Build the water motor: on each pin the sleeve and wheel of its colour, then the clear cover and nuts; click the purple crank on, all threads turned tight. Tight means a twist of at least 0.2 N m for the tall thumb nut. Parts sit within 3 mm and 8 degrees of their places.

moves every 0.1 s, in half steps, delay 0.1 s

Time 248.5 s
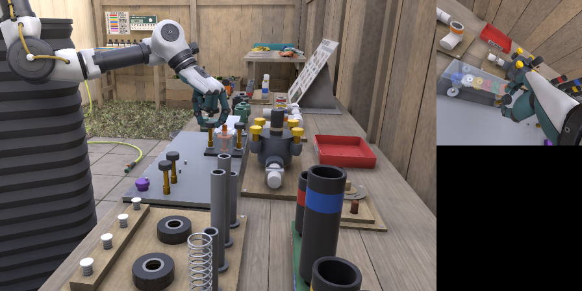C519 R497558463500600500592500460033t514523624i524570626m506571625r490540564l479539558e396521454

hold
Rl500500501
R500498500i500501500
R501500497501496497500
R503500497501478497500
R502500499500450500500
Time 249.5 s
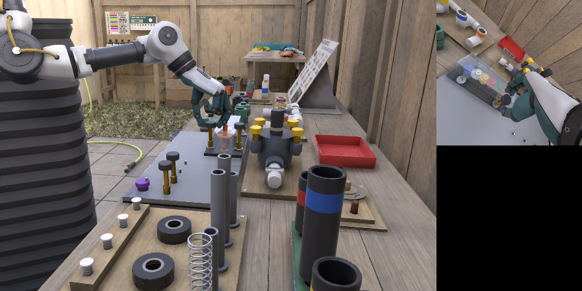C519 R497559462500600500600500495032t515523624i524571626m506570625r490540566l478539559e395518442

Rt500505500i500494500m500496500
R501496502t500505500i500494500m500495500
Ri500494500m500498500
Rt500505499i500497499m500498499
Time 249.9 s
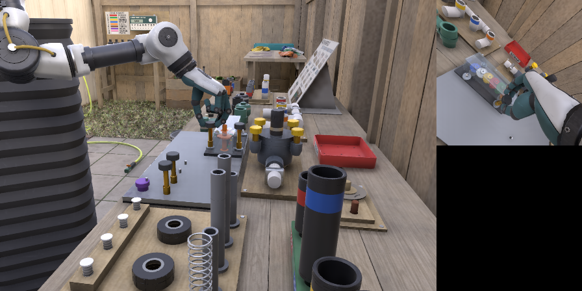C519 R497559462500600500600500504021t515528625i524564626m506565625r490540566l478539559e395517440

Rt501517495i499492497m500493497r500500498l501500498
Rt502523492i498490496m500490496r500500497
R498498501500516500500r500500497l501500497
R499498503500544500500t502522492i498488496m500489496r500500497
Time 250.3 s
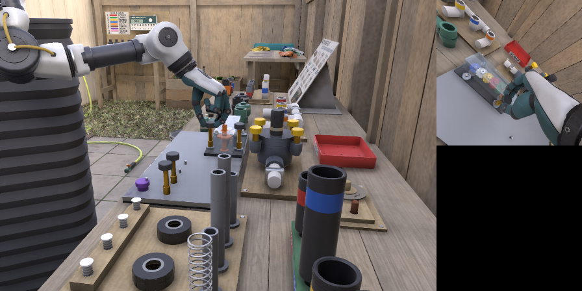C519 R497559462500600500600500503018t515530624i524562625m506563625r490540564l479539558e395517440

R499496503500566500500r500500497l501500498
R497496503500576500500t504525491i497487496m499487495r500500497l500500498
R497498503498578501500t508527489i497487495m499485493r500500497l500500498
R498498501498580501500t511530488i497486495m498482492l500500498
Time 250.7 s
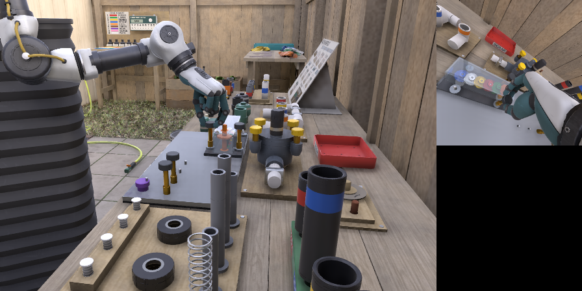C519 R497559463500600501592500462016t509531624i525560625m507565626r490540560l479540555e396521451

R498496501498580501500t514529488r500501497l500501498
R498496501500578500500t517529488l500501498
R497496499500564500500t519529488m500481491
R496496499498536501500
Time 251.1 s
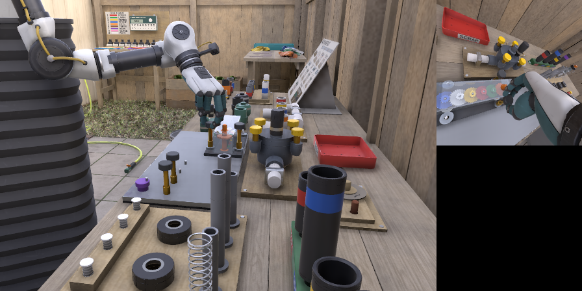C519 R498559463501600501561500421013t504533622i525557624m505566626r490541557l479540552e402522465

Rt522529488m500480490r499501499l500501499
hold
R495496498501502502500t523528488i495489495m498478490r500501499
Rt524529487r500502499
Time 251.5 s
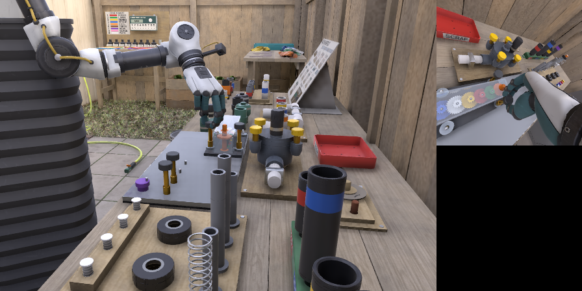C519 R497559463501600500554499416013t505534622i526557624m507566626r490542556l478541551e404521468

hold
R495496498t518522492i497491496m499483493r500501500
Rt507508499i499497499m500494498r500499500
Rt500499500i500501500m501501500
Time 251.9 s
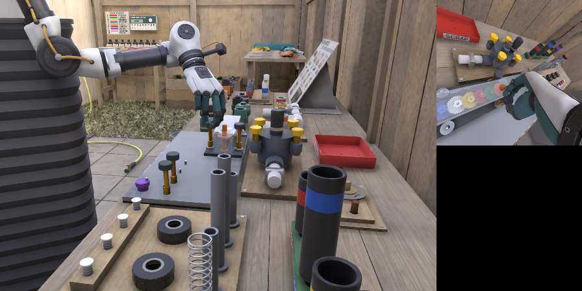C519 R498559463501600500554500416014t505533623i525557624m505566626r490543556l478542551e405521468

R495496498t500497500i500503500m501503500r500499500
Rt500495500i500505500m500504500
Rt505488501i501513500m500509499r500500503l500499504
Rt508490501i500514500m500505499r500499503l500499503
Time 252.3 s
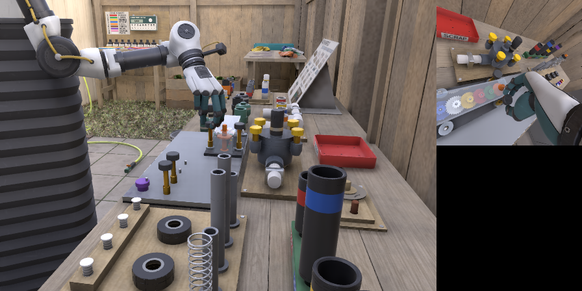C519 R497559463500600500553500415023t505528623i526563625m506571626r490542556l478541551e405521468

Rt508495501i498510500m500500499r500498507l501498506
Ri497502501r500500504l501499504
Ri498498500m500498500r500500504l500500503
Rt501500500r500500502l500500502
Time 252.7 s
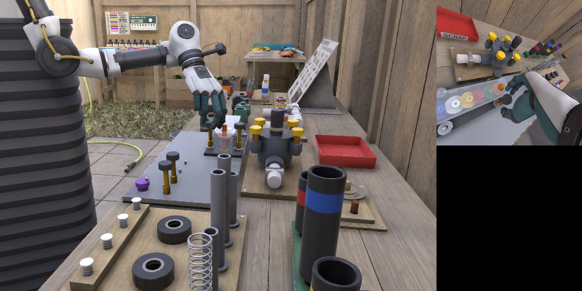C519 R497559463500600500553500415037t514521624i524574626m506573625r490541563l479539557e405521468

Rt501500500i500499500r500499503
R498492501r500500502
R498478501l501500501
R496468495
R489466476500496500500
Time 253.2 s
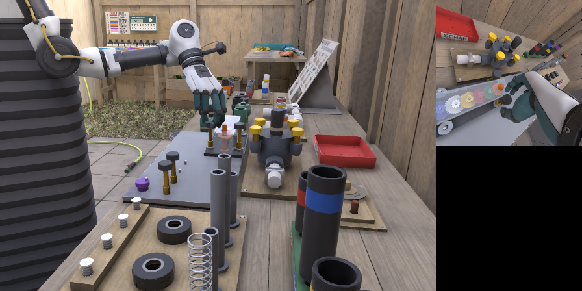C519 R497558463500600500553500415036t514521624i524573625m506573625r490540566l479539559e405521468

R479476452500492500500
R468484422500488500500
R461488401500484500500
R455492386500482500500
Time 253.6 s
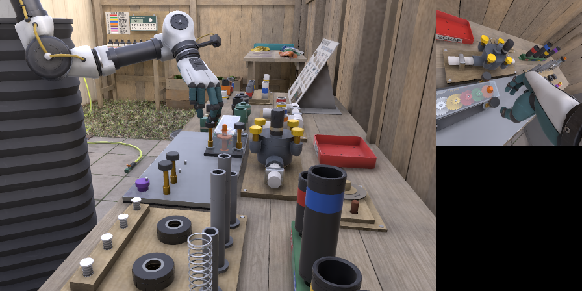C519 R494553454500600500557500418036t514521624i524573625m506573625r490541566l479539560e402521458

R454498383500482500500
R455502386500484500500
R459502396500484500500
R465504413500486500500
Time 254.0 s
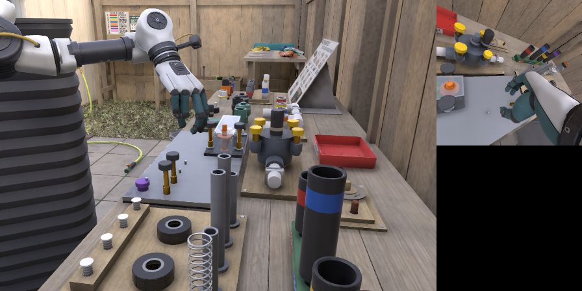C519 R485553431500600500566500425036t514521624i524573625m506573625r490541566l479539560e391510424

R471506430500490500500
R481510454500494500500
R489514474500496500500
R496512489
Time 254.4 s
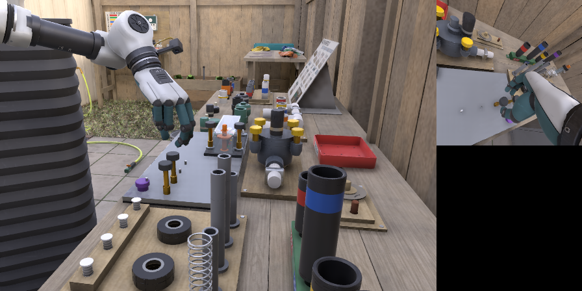C519 R479555417500600500572500430036t514521624i524573625m506573625r490541566l479539560e389488402

hold
hold
hold
hold
hold
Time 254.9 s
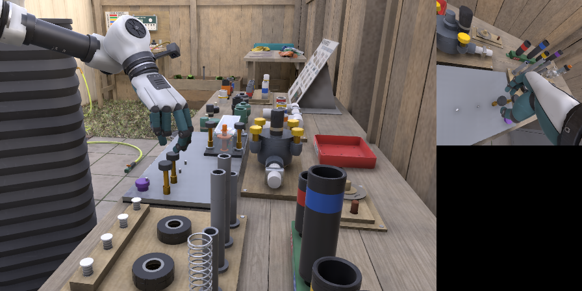C519 R478557415500600500572500431036t514521624i524573625m506573625r490541566l479539560e388486401

hold
hold
hold
R501498504
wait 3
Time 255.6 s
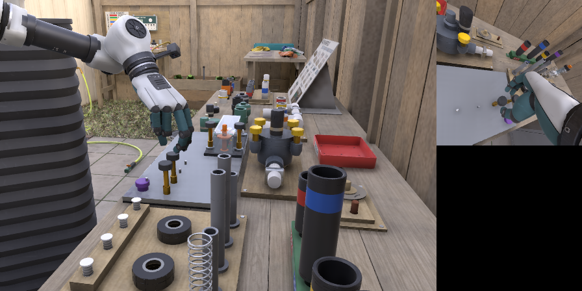C519 R479557415500600500572500431036t514521624i524573625m506573625r490541566l479539560e388487401

R503504503
R503510503
R503518503
R501522504
R499520504
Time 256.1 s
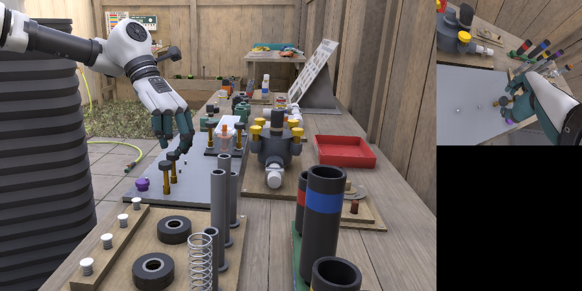C519 R479559415500600500572500431036t514521624i524573625m506573625r490541566l479539560e387491404

R499512504
R501506502
hold
R501498502
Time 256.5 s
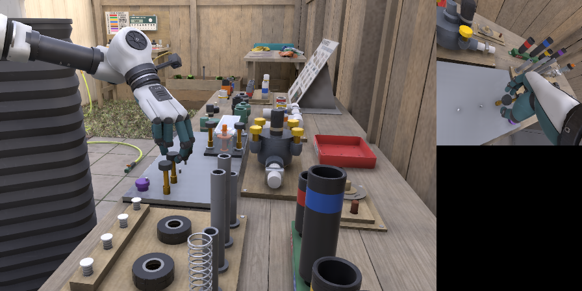C519 R479563415500600500572500431036t514521624i524573625m506573625r490541566l479539560e386495407

hold
Rt501504500i500495500m500495500
hold
Rt500504500i500495500m500495500
Rt500503500i500495500m500495500
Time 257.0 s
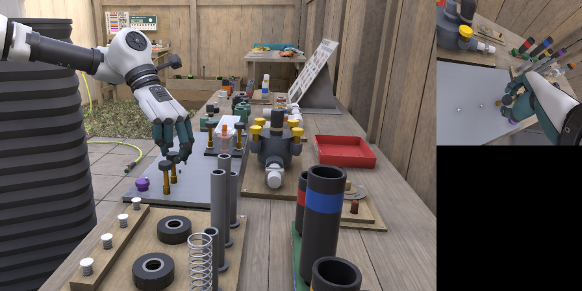C519 R479563415500600500572500431030t515524624i524569625m506569625r490541566l479539560e386495407

Rt500503500i500495500m500495500
Rt500503500i500494500m500495500
Rt500504500i500494500m500495500
Rt500499500i500498500m500499500
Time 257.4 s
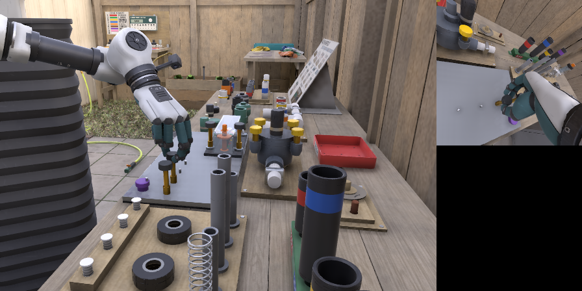C519 R479563415500600500572500431021t515527624i524563626m506564626r490541566l479539560e386495407

Rt500505499i499498499m500498499l500500499
Rt501512497i499496498m500496498r500500497l500500497
Rt501516496i499494498m500494497
Rt501514496r500500497l501500497
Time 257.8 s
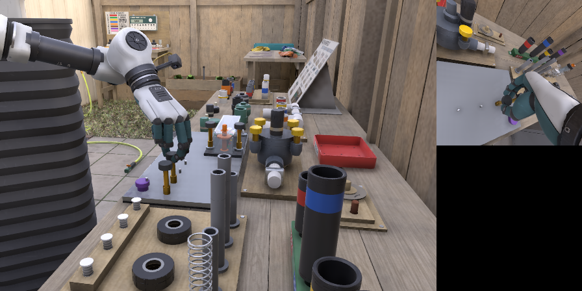C519 R479563415500600500572500431020t515527624i524562625m506563625r490541565l479539558e386495407

R501494502t501514496i499492498m500492497r500500497
R501492502r500500497l501500498
R501486502r500500497l500500498
R499482503
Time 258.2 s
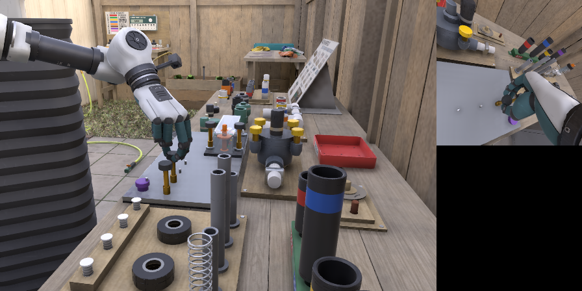C519 R479562415501600500572500431018t515528624i524561626m507562625r490540561l479539555e386495407

R499480503r500501497l500500498
R499482503
R501484504
Rr499501498l500501499
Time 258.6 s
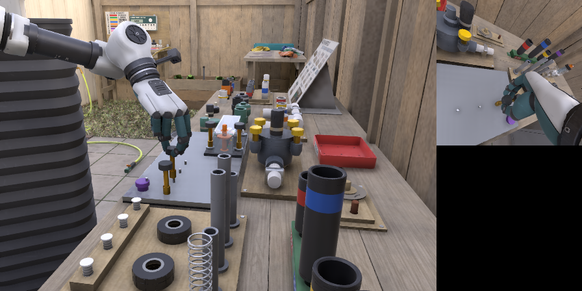C519 R479559415501600500572500431018t515528624i524561626m507562625r491541558l479539553e387491404

hold
hold
R514486521500492500500r500501499l500501499
R530474542500484500500
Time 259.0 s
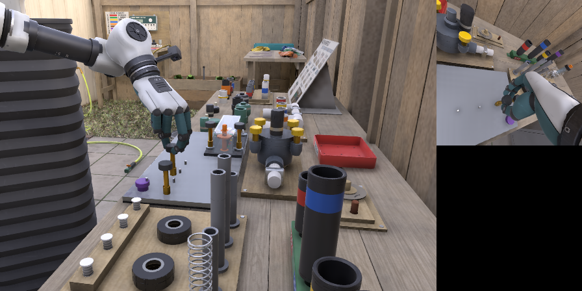C519 R479558416500600500572500431018t515528624i524561626m507562625r490542556l478541552e387490403

R549458567500474500500
R562448586498466501500
R569444599498462501500
R573448604500460500500
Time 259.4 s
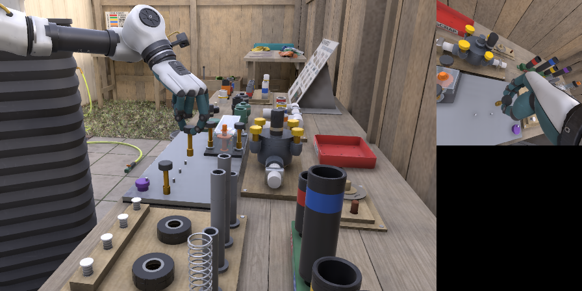C519 R489550429500600500584500446018t515528624i524561626m507562625r490543556l478541551e391498410

R574454605500458500500
R579462608499458498500
R582468605499458498500
R586474603500458500500
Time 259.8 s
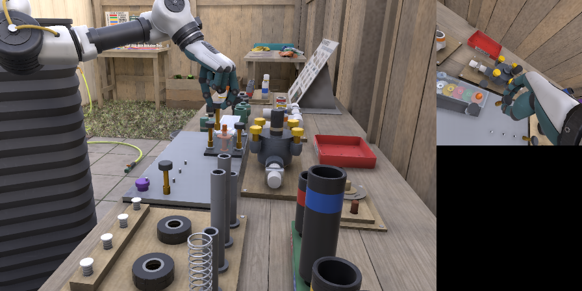C519 R504543449500600500595500470018t515528624i524561626m507562625r490543556l478541551e403510430

R584482604500458500500
R574496607499460498500
R548516612499462498500
R526532614499464498500
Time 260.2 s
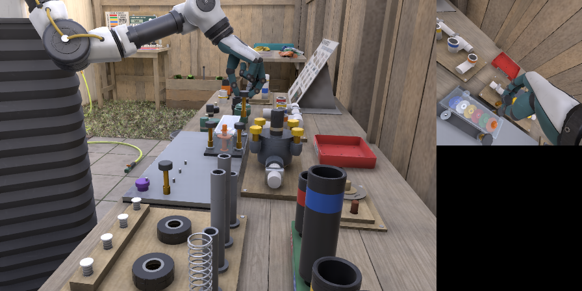C519 R520541469500600500600500498018t515528624i524561626m507562625r490543556l478541551e418513453

R503544603501468497500
R493546581501476497500
R489546553500486500500
R491540529500492500500
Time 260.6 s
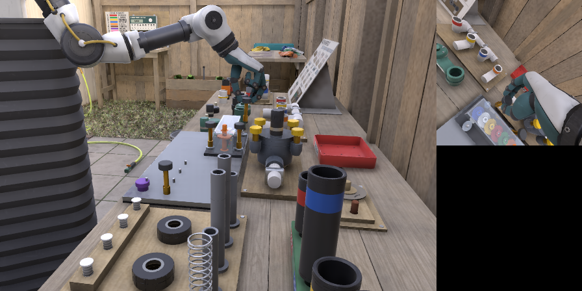C519 R522550488500600500598500517018t515528624i524560625m507563625r490543556l478541551e420514468

R495524510
R495508504
hold
R496496501
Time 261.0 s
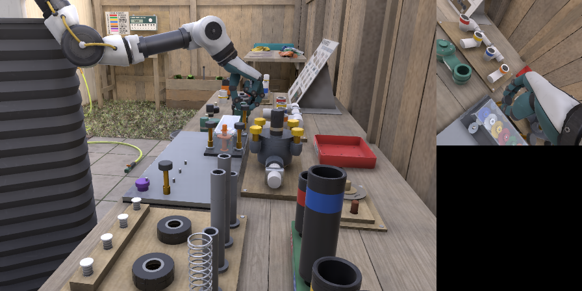C519 R521554490500600500598500520018t515528624i524560625m507563625r490543556l478541551e419514471

hold
Rt502514496
hold
hold
hold
